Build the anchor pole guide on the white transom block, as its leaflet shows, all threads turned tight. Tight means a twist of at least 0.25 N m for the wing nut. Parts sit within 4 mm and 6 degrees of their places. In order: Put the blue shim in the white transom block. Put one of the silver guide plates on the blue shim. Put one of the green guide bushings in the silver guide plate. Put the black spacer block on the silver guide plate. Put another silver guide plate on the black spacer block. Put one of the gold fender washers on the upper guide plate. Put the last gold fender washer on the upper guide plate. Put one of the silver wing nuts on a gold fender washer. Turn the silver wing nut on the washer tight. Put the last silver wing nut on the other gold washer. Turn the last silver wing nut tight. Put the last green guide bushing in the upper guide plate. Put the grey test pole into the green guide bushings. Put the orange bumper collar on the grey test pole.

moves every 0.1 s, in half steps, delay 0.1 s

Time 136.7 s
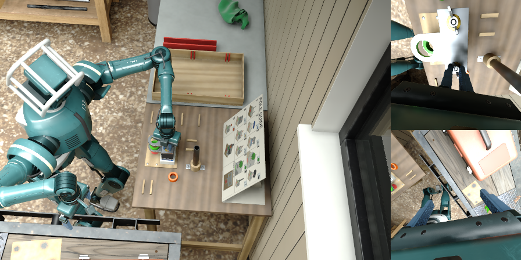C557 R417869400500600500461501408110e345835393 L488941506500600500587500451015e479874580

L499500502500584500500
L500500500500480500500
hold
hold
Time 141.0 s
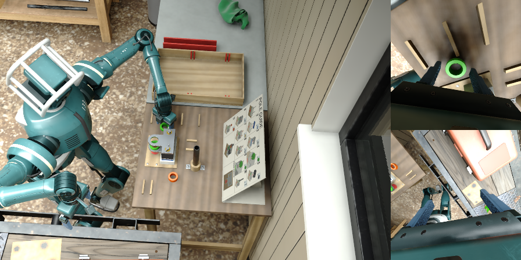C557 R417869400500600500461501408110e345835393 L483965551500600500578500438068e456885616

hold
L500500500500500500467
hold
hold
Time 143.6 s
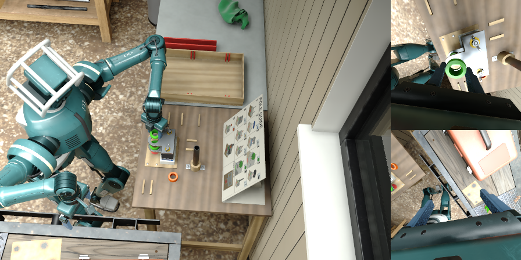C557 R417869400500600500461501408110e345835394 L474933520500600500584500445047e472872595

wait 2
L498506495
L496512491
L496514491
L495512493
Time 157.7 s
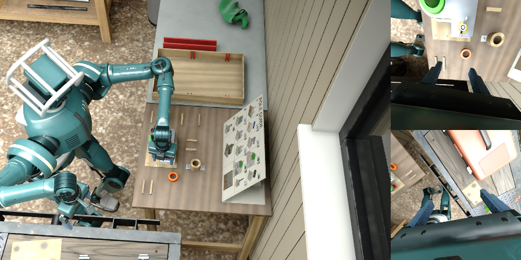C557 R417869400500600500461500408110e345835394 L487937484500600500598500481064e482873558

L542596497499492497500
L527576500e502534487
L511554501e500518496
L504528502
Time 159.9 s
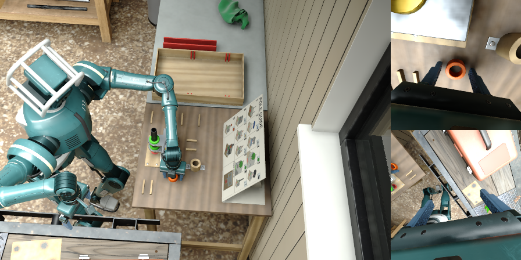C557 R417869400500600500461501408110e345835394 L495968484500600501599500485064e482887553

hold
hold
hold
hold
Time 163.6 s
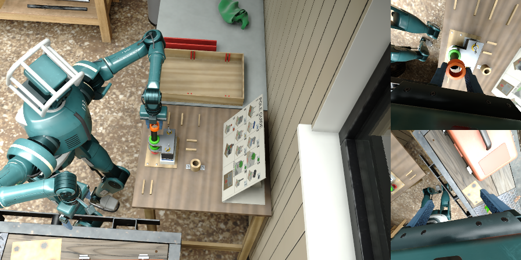C557 R417869400500600500461501408110e345835394 L473917519501600499600499495042e471864594

L496514498
L498514499
L500514500
L500514500
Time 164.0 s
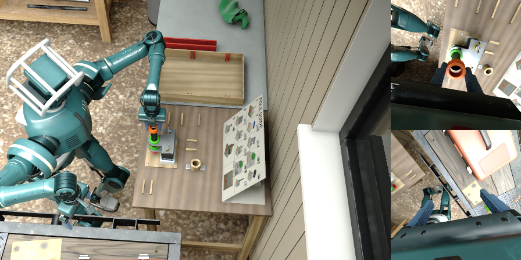C557 R417869400500600500461501408110e345835394 L473920518501600498600499495042e472865594

hold
hold
hold
L500516500e500500500
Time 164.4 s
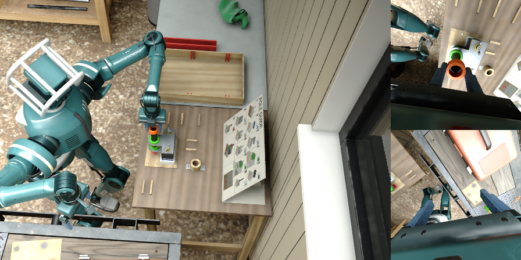C557 R417869400500600500461501408110e345835394 L473921518501600499600499495042e472866594

L500532500e502506501
L499544502e504514497
L500548500e504516500
L500548500
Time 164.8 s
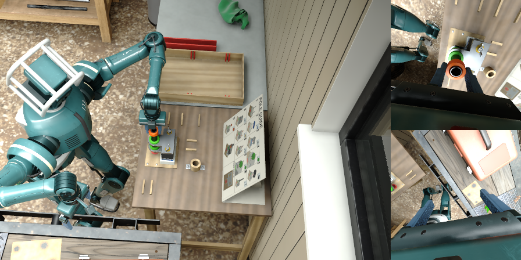C557 R417869400500600500461501408110e345835394 L473928518501600499600499495042e472868594

L498544499
L498532499
L500522500
L500516500
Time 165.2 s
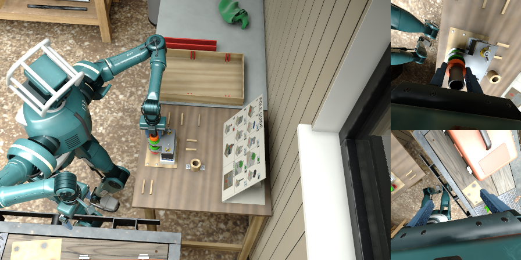C557 R417869400500600500461501408110e345835394 L472936518501600499600499495042e473871593

L500512500500500500515
L500508500
L500502500
hold
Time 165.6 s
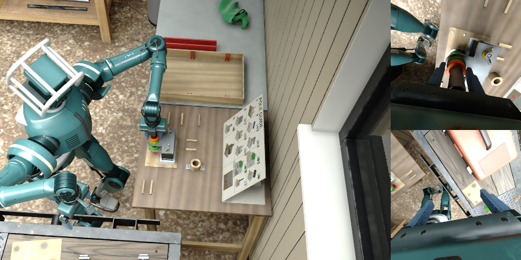C557 R417869400500600500461501408110e345835394 L473939518501600499600499495056e473872593

hold
hold
L500480500
L501456503
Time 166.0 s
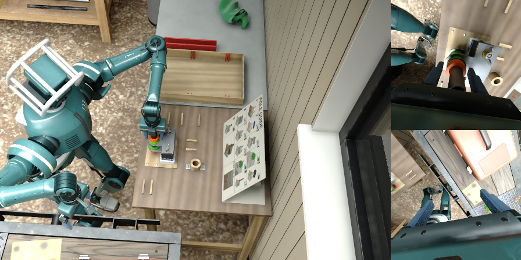C557 R417869400500600500461501408110e345835394 L473937518501600499600499495057e473871593

L499430506
L500416518
L498424548
L494442582
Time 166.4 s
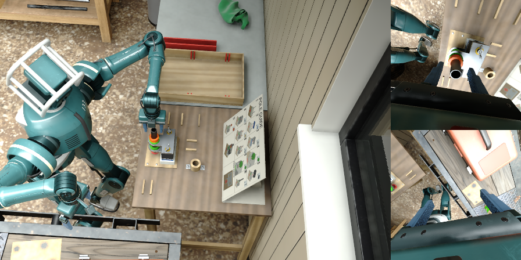C557 R417869400500600500461501408110e345835394 L472922523501600498600499495057e469867599

L492462604
L491472610
L491480605
L492482595
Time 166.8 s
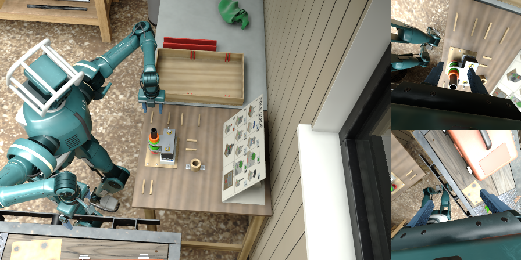C557 R417869400500600500461501408110e345835394 L471915544501600498600499495057e454873618

L494488573
L496492552
L500496527
hold
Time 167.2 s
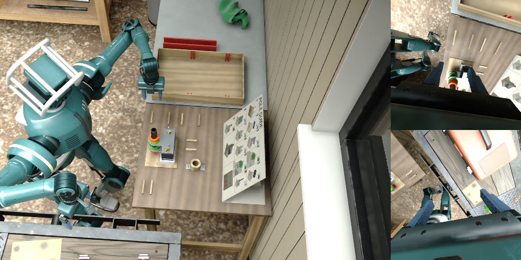C557 R417869400500600500461501408110e345835394 L469913556501600498600499495057e444878625

hold
hold
hold
hold
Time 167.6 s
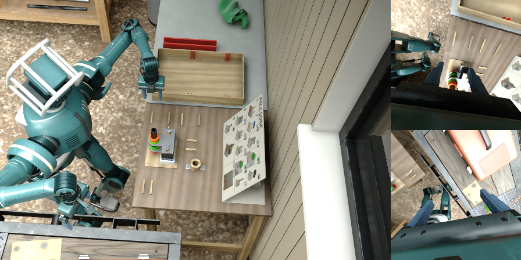C557 R417869400500600500461501408110e345835394 L470913556501600498600499495057e444878625

hold
hold
hold
hold
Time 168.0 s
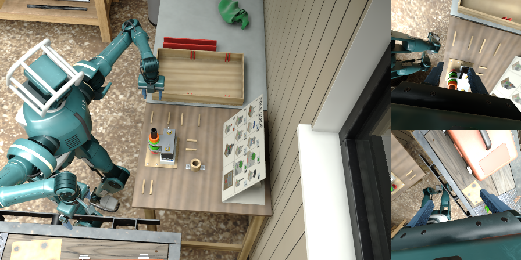C557 R417869400500600500461501408110e345835394 L470913556501600498600499495057e444878625

hold
hold
hold
hold
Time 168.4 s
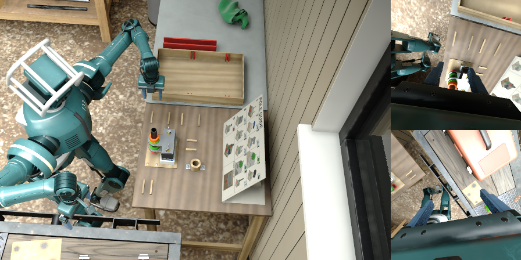C557 R417869400500600500461501408110e345835394 L470913556501600498600499495057e444878625

done
